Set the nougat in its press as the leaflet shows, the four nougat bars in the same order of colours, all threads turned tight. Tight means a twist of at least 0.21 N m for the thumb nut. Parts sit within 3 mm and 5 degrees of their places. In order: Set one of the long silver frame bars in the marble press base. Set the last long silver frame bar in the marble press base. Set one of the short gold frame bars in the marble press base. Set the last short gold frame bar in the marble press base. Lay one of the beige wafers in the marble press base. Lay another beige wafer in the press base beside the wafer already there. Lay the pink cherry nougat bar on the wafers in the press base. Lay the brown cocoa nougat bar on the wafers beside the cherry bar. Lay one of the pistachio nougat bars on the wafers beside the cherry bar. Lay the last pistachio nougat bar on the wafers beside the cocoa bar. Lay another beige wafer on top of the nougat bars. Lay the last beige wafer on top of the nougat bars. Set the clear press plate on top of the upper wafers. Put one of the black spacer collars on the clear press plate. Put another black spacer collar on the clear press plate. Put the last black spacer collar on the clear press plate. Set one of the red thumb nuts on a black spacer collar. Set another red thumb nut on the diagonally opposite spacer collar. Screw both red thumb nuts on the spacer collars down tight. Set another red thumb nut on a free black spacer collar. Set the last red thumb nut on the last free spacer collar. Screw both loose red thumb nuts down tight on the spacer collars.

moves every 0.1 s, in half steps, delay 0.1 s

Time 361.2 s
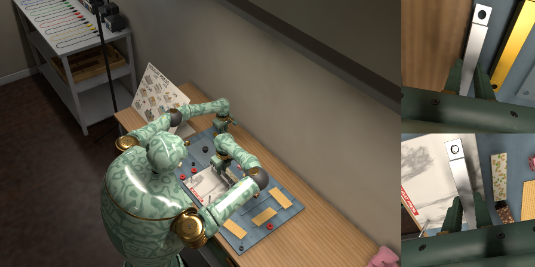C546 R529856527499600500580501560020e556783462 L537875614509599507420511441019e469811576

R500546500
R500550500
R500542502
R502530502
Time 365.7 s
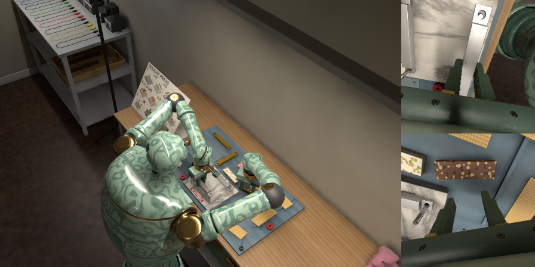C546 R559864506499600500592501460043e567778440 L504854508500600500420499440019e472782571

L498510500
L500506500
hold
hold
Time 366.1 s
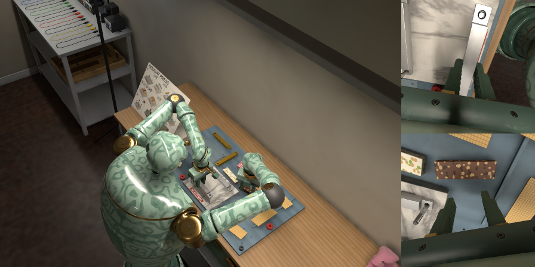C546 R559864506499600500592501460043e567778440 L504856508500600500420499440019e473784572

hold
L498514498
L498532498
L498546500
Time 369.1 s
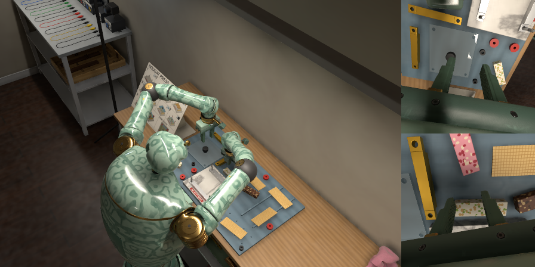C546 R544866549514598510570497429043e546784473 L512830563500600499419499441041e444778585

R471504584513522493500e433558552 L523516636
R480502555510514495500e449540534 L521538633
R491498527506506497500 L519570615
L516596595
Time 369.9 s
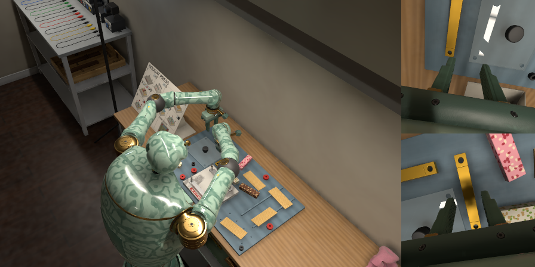C546 R539866565520597515560500420043e531797486 L519857602500600499419499441041e448798588

L498534500
L500512498502500500500
hold
hold
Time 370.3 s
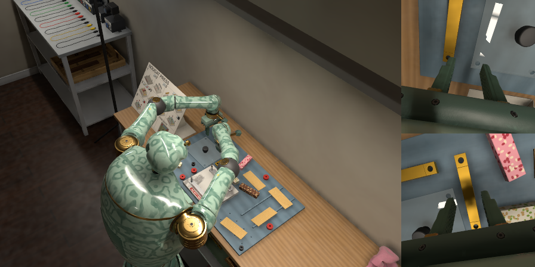C546 R539866565520597515560501420043e531797486 L519864603500600500419500442041e448803587

R500518500
R500534500 L498498500
R498536498
R500526498e500526500
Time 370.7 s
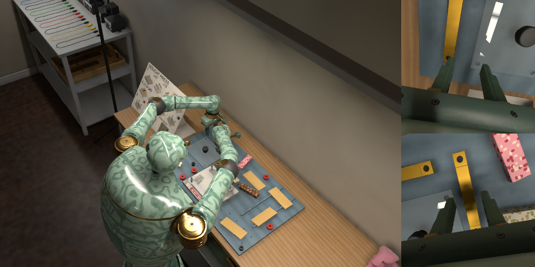C546 R539871565520597515559501420043e530800486 L519864603500600500419500441041e448803587

R500514498e502518498
Re500508502
hold
R498498500500500498469
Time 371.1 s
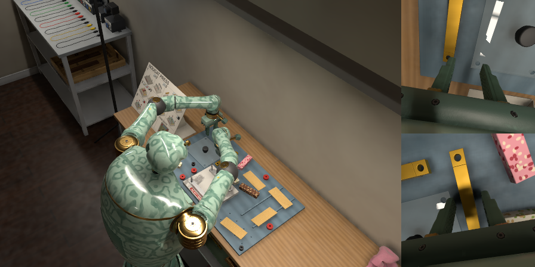C546 R539874565520597515559500420043e530803486 L519864603500600500419500442041e448803587

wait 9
R500498498
hold
hold
hold
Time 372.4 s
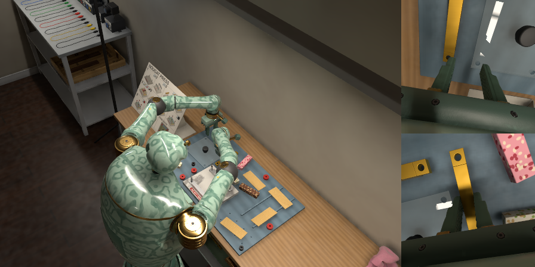C546 R539874565520597515559500420020e530803486 L519864603500600500419500442041e448803587

R500478498 L513502494
R500454496 L529506489
R498422482 L552510478
R492398465500500502500 L565512473
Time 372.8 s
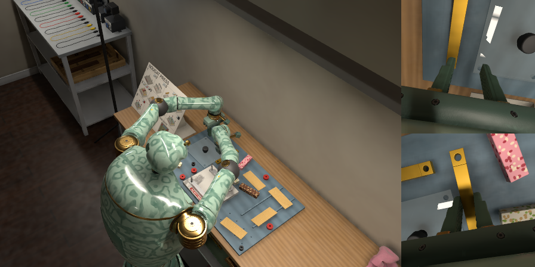C546 R539868564521597515559500420020e532800485 L523865602500600500419500441041e451803586

R487394437 L560510475
R482410409 L540506483
R476432388e559406419 L519504492e519504488
R474456374e551416414 Le506496497
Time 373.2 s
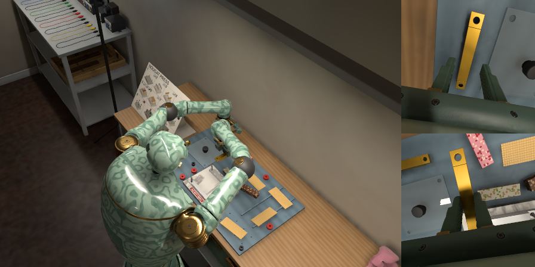C546 R536848550520597516560501420020e544782475 L534867598500600500419500442041e463805581

R473478366
R471494364
R471510368 L500498500500498500500
R472520374 L498498500
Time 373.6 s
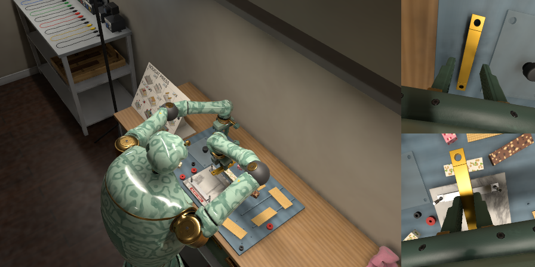C546 R531844523521596516560501420020e554767457 L534867597500600500419500441041e464804580

R477530398
R484536427
R492540461
R496536486
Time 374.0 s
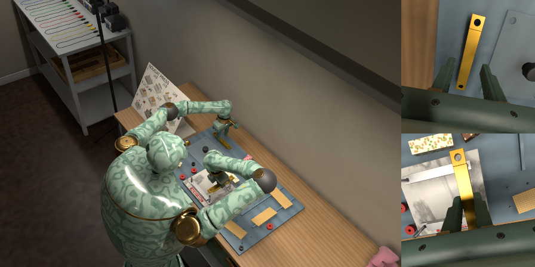C546 R527850504520597516559500420020e558764446 L534867598500600500419500441041e464804580

R498522496
R498506498
R498500498
hold
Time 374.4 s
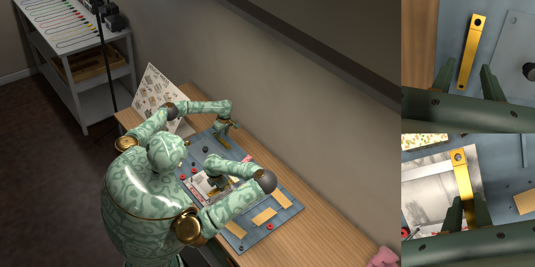C546 R527854503520597515559500420020e559767447 L534867598500600500419500441041e464804580

hold
hold
R500502500 L500518498
R500508500 L500538498
R500510500 L500542500
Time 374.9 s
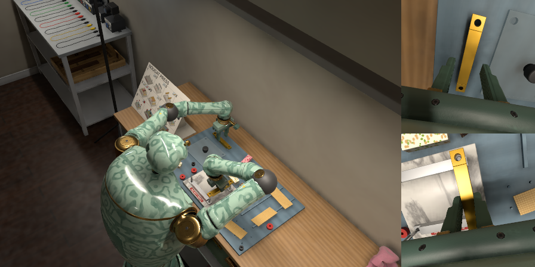C546 R527855503520597515559500420020e559767448 L534870597500600500419500441041e464805580

R500508500 L500530500
R498504500 L500514500
R498500498
hold
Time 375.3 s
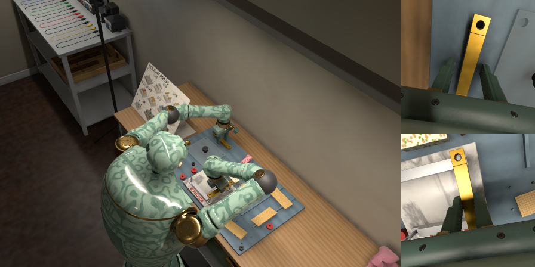C546 R527857503520597515559500420020e559769449 L534875598500600500419500441041e465809579

L500500498500500500469
hold
hold
hold
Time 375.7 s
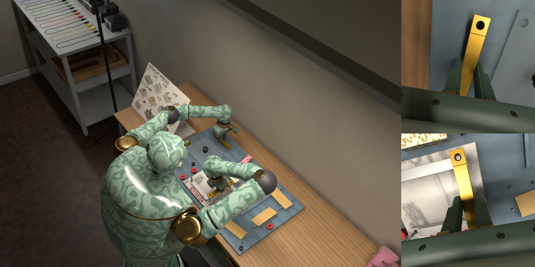C546 R527857503520597515559500420020e559769448 L534875598500600500419500441019e465809579

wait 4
R500518500
R500536500
R500542498
R500534496
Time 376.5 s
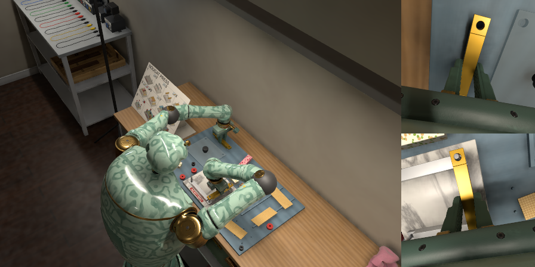C546 R527862503520597515559500419020e560771450 L534875598500600500419500441019e465809579

R500528496
R500522498
R500514498e504520504
R500506498500500500513e504510500
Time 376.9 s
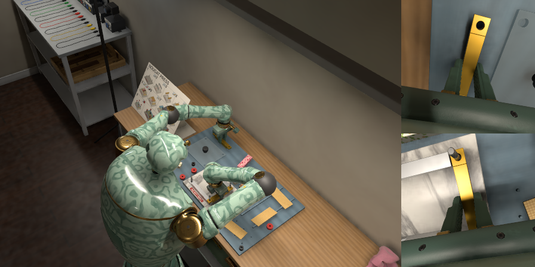C546 R527867503520597515559500420020e561776452 L534875598500600500419500441019e465809579

Re502500498
R500500498
hold
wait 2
R500480498 L498482496500498500500
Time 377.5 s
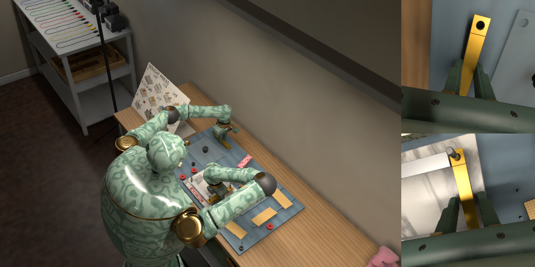C546 R527868503520597515559500420033e561777452 L534875598500600500419500441019e465809579

R500458496500498500535 L495464489500492500500
R503430490496488498500 L482444462500474500500
R508414477492474499500 L468434429500454500500
R514428458486452500500e516472428 L457434404500436500500
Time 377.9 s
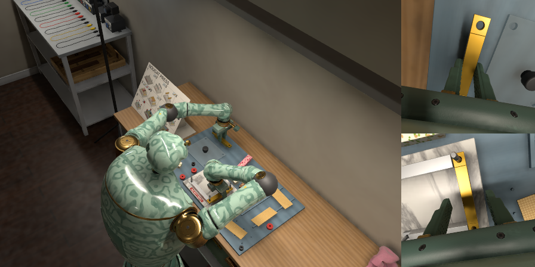C546 R528860502520597515562499422068e561771448 L533869594500600500425500434019e462805581

R520458441482434498500e529502420 L450438389500426500500
R525488433480422500500 L449444383498422500500
R526508429480416500500 L447448383496420500500
R526522427480412502500 L444454379496416502500e487428493
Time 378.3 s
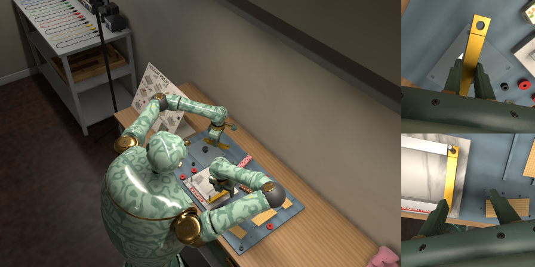C546 R532850491515598512589492456068e566770432 L523856573501600502466502406019e452793586

R526530427482412502500 L444460377498416502500e500422484
R526538427482412504500 L446470375498416502500
R526542427484414504500 L446484379498418500500
R524546429487416506500 L455508402498432500500
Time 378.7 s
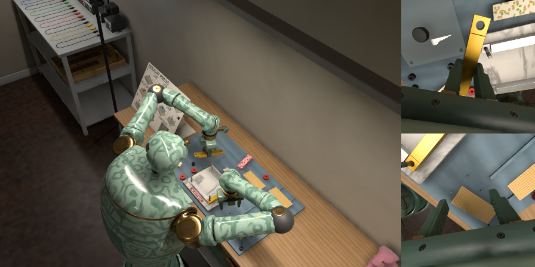C546 R538856476507600506598492519068e571781414 L512848548500600501525501403019e451778583

R523544435491420507500 L468528431498452500500
R519536452492438505500 L484540462498474500500
R511524469494460503500 L494540487
R504510485498480500500 L498526498
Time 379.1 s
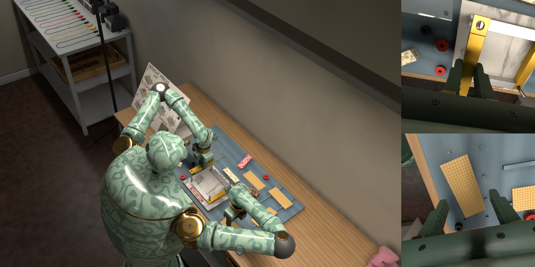C546 R543865463500600501574499568068e571792399 L506853532500600501559501419019e456773579

R502502496500494500500
hold
hold
hold
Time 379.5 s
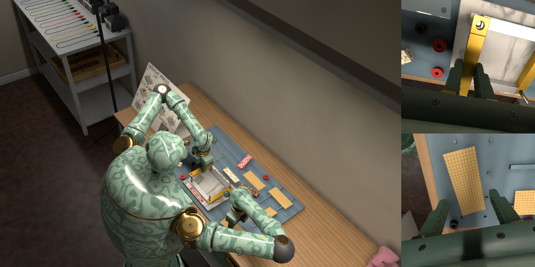C546 R543867461499600500567500574068e571794397 L505857532500600500559500419019e457775579

hold
L498498502
R498500500
hold
L500498500
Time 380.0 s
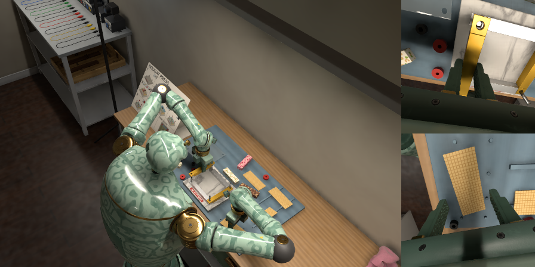C546 R543867461500600500567500574068e571794397 L505857532500600500559500419019e457775579

hold
hold
R500512500 L500502500
R502526500 L500506500498498502500
R502538500 L500508500
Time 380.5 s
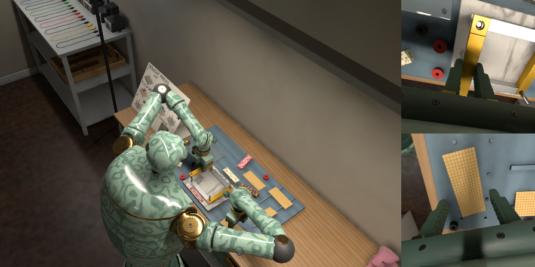C546 R543868461499600500567500574068e571794397 L506857532500600500559500419019e457775579

R500542500 L500508500
R498534498
R498522498 L498500500
hold
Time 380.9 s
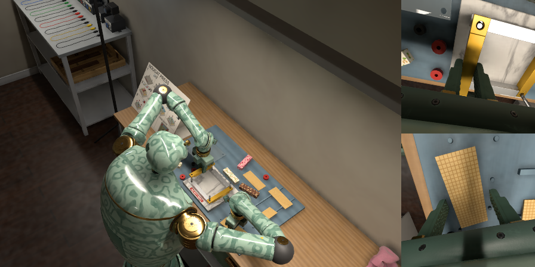C546 R544876461499600500568501574068e572799398 L506859532499600500560500420019e458777579

R500502500
hold
R500502500500500500480
hold
hold
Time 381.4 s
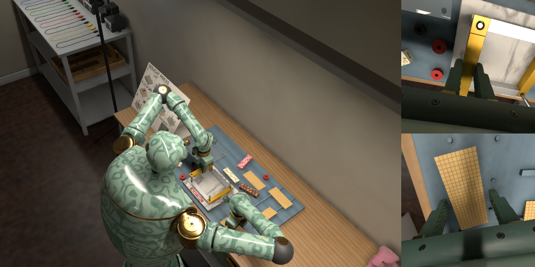C546 R544877461500600500568500574052e572800398 L505858532499600500560500420019e458777580

hold
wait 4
L500518498
L500536498
L500542500
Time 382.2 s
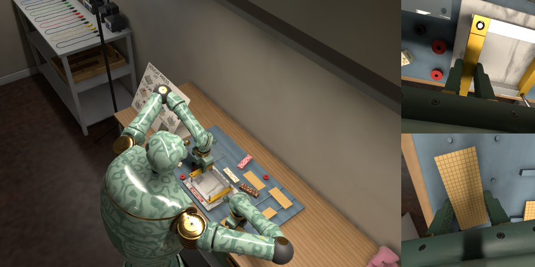C546 R544877461500600500568500574050e572800398 L506860532499600500560500420019e458777580

L498536502
L498528500
L498522500
L498512500
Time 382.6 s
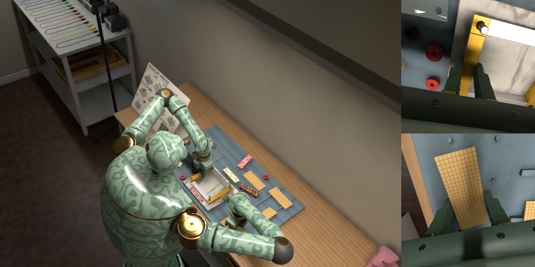C546 R544877461500600500568500574049e572800398 L505868532499600500559500420019e460783580

L498504502500500500513
hold
hold
hold
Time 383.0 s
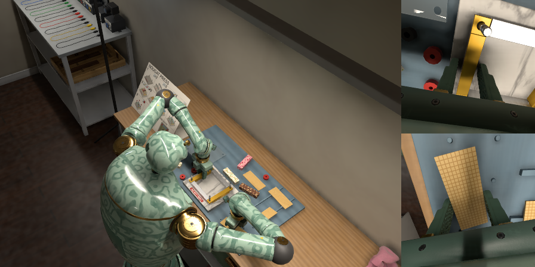C546 R544877461500600500568500574049e572800398 L505870533499600499559500420032e460784580

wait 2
R498482500 L500476498
R495460509 L500450500500500500540
R482434534500504500500 L504426502500502500540
R467418562500506500500 L513418505500510500540
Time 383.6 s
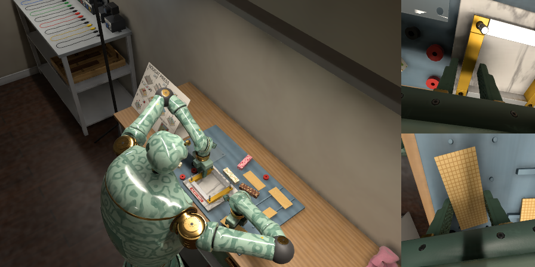C546 R543873462499600500568500574049e572798399 L505865533499600500559500420044e459780580

R455420585500508500500 L549440523500532500538
R447432600500510500500 L587470539500556500500
R444448609500512500500 L614502552500574500500
R440460613500512500500 L627522556500584500500
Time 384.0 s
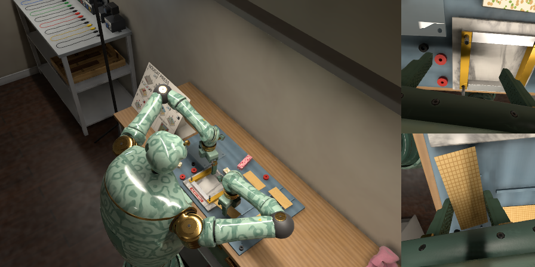C546 R534857478500600500572500570049e572785419 L515852537499600500540500409110e460777578

R437474618500512500500 L631536558500586498500
R438492615500512500500 L629542558502584498500
R448518598502510500500 L619546553502578498500
R458540577502508502500 L608546548502572498500
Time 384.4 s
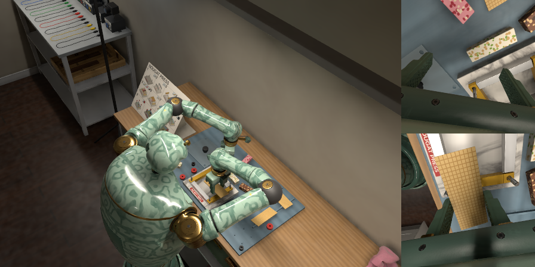C546 R521851502500600498578501563049e564778447 L542858549499600499481499402110e474792572

R473550549502506502500 L589538539502558498500
R487550526 L566530529502544498500
R497536508 L538520518502526498500
R500516500 L515510506504510498500
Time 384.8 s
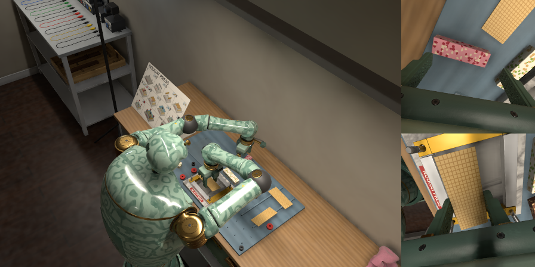C546 R515861514500600498580501560049e558784460 L561866558498600498441498419110e489804555

L504502502
L500500500502500498500
hold
L500500500
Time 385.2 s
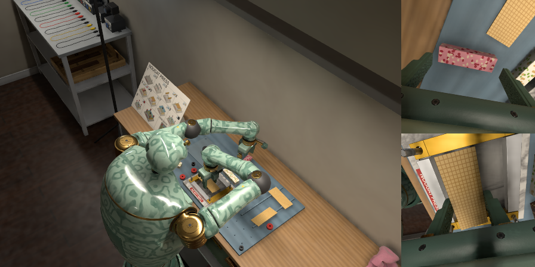C546 R515863514500600499580501560049e558786461 L562867559499600500438499422110e491805552

hold
hold
R498512500502500500500
R498526498
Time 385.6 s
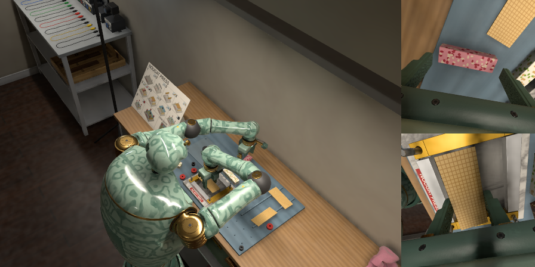C546 R515863514500600499580501560049e558786460 L563867559499600500438499422110e491805552

R498532498
R500532500
R500526498
R498516498500500500507
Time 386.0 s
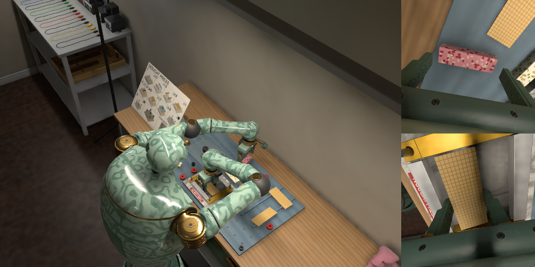C546 R515869514500600500580500560049e558790461 L563867559499600500438499422110e491805552

R498506500
R498502500
hold
R498500500500500502500
R498498500495500509500
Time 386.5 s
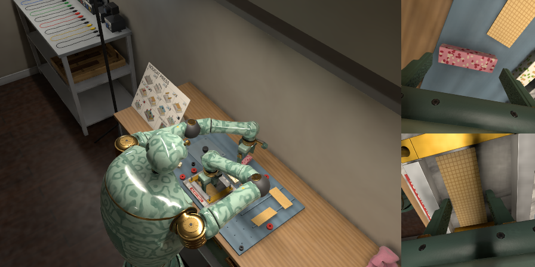C546 R515871514500600500580500560056e558792461 L563867559499600500438500422110e491805552

R496494502491500513500
R494494505488500515500
R494494505488500515500
R496496504493500511500
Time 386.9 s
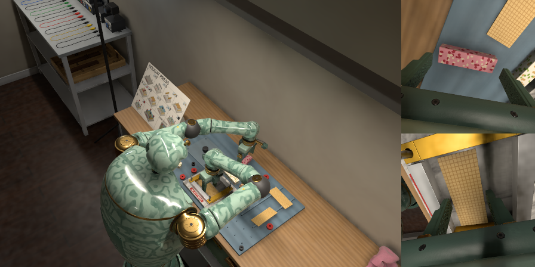C546 R514870514492599494580510559056e559793461 L563867559499600500438500422110e491805552

R498500502496500504493
hold
hold
hold
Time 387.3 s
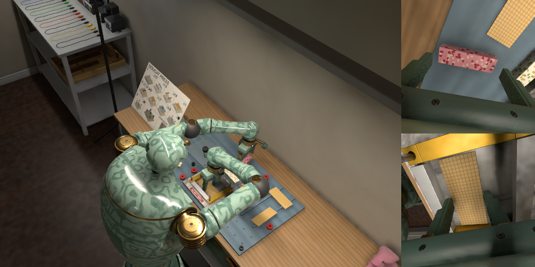C546 R514870515487599490579516559049e558795462 L563867559499600500438500422110e491805552

R498502500500500500494
hold
hold
hold
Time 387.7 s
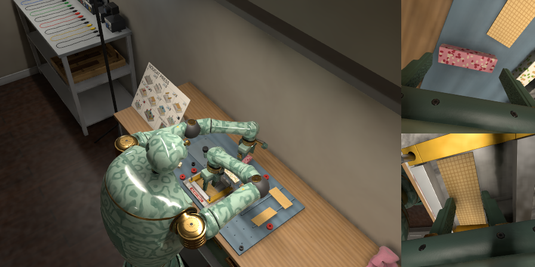C546 R514870515487599490580516558043e558795462 L563867559499600500438500422110e491805552

R498502498500500500493
hold
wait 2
R496500498
R493500495
